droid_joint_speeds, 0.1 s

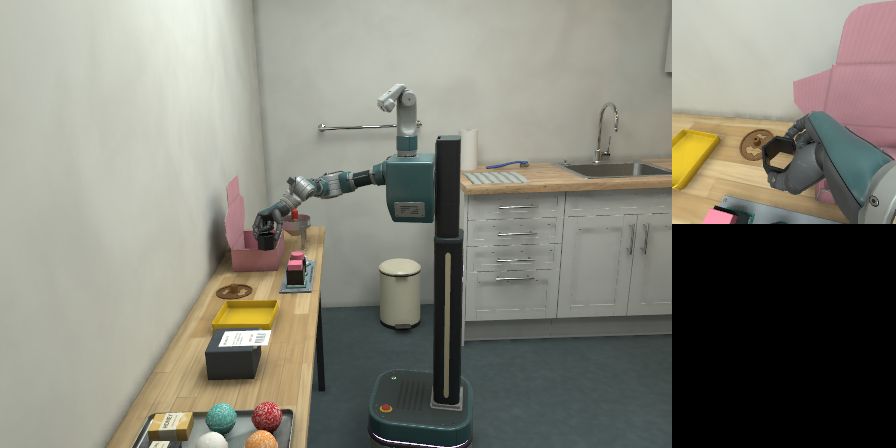R joints 75 9 -79 102 39 -62 104, 502 267 969, -7 66 -75, 99 11 1, 33, tips 15 12 124, 15 77 125, 6 45 62, -10 43 56, -22 41 51. Torso joints 630. Base. Camera -164 1943 1501, 23 -93 -27, -97 -23 -4

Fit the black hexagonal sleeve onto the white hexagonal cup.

[0.04, 0.01, 0.04, 0.06, 0.03, -0.10, 0.04, 0.81, 0.000, 0.000, 0.000, 0.000, 0.000, 0.000, 0.000, 0.000, 0.000, 0.000, 0.000, 0.000, 0.000, 0.000, 0.000, 0.001, 0.000, 0.000, 0.00]
